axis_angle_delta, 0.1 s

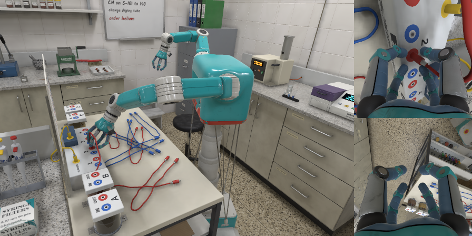R 330 -443 245, 29 0 -96, 1 100 0, 34, tips 0 -24 124, 24 0 123, 0 24 123, -24 0 123. L 626 318 89, 53 23 -82, 25 88 41, 33, tips 0 25 123, 22 0 123, 0 -22 123, -25 0 123. Base. Camera 366 1202 649, -10 -89 -44, -99 10 4

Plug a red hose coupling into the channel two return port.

right gripper: 3.4; index: 0.0 0.0 0.0; middle: 0.0 0.0 0.0; ring: 0.0 0.0 0.0
left position: -0.2 -0.1 0.3; rotation: -0.06 1.00 -0.05 0.2; gripper: 3.7; thumb: 0.0 -0.1 0.0; index: 0.4 0.0 0.1; middle: 0.0 -0.4 0.1; ring: 0.0 0.0 0.0
base: 0.0 0.0 0.0
